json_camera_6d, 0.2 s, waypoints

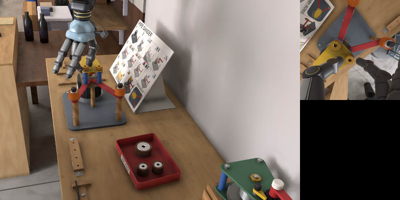R -251 -138 1232, -7 86 51, -46 42 -78, 33, tips 0 -29 175, 30 124 157, 0 26 178, -30 124 157. Camera 1572, 7 -86 -51
{"arm": {"position": [-0.251, -0.138, 1.232], "rotation": [0.883, 0.289, -0.370, -0.464, 0.421, -0.780], "gripper": 0.033, "thumb": [0.000, -0.029, 0.175], "index": [0.030, 0.124, 0.157], "middle": [0.000, 0.026, 0.178], "ring": [-0.030, 0.124, 0.157]}}

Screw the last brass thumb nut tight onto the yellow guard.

{"arm": {"position": [-0.250, -0.137, 1.232], "rotation": [0.873, 0.298, -0.386, -0.483, 0.414, -0.771], "gripper": 0.028, "thumb": [0.000, -0.026, 0.175], "index": [0.030, 0.125, 0.156], "middle": [0.000, 0.023, 0.178], "ring": [-0.030, 0.124, 0.157]}}
